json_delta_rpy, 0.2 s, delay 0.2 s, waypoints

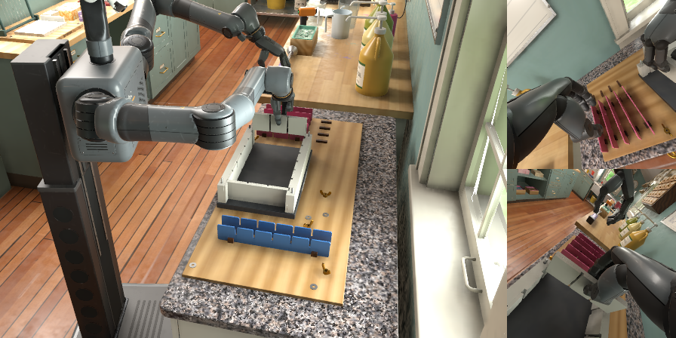R 538 156 148, 2 7 -100, 21 98 7, 6, tips 17 35 123, 24 57 124, 6 57 124, -13 42 57. L 520 364 215, 0 0 -100, -100 10 0, 39, tips 17 -19 123, 26 -74 125, 6 -74 124, -15 -74 121. Base. Camera 475 -1245 874, -1 84 -55, 100 2 0

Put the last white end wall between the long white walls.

{"right": {"position": {"x": -2.1, "y": 0.5, "z": -3.1}, "rotation": {"roll": 1.5, "pitch": 1.0, "yaw": 1.0}, "grip": 0.00, "thumb": {"thumb_x": 5.1, "thumb_y": 32.4, "thumb_z": -16.1}, "index": {"index_x": -1.0, "index_y": -17.4, "index_z": -7.9}, "middle": {"middle_x": 0.0, "middle_y": -15.9, "middle_z": -8.8}, "ring": {"ring_x": 0.2, "ring_y": -0.8, "ring_z": 0.5}}, "left": {"position": {"x": -0.8, "y": -0.2, "z": -0.2}, "rotation": {"roll": -0.1, "pitch": 0.0, "yaw": -0.4}, "thumb": {"thumb_x": 0.0, "thumb_y": -0.1, "thumb_z": 0.0}, "index": {"index_x": 0.2, "index_y": -0.5, "index_z": 0.0}, "middle": {"middle_x": 0.0, "middle_y": 0.1, "middle_z": 0.9}, "ring": {"ring_x": -0.3, "ring_y": -0.8, "ring_z": 0.0}}, "base": {"forward": -0.2, "left": 0.0, "turn_left": 0.0}}
